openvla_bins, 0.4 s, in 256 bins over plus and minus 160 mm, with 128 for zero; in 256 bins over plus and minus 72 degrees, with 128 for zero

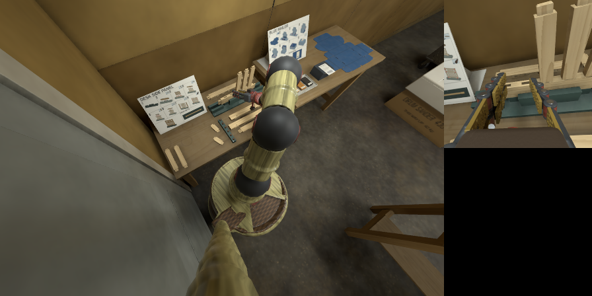R 114 -411 1094, -54 -44 72, 83 -41 38, 43. Base. Camera 1041, 0 -39 -92

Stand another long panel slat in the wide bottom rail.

65 194 116 92 112 125 84 128 128 128
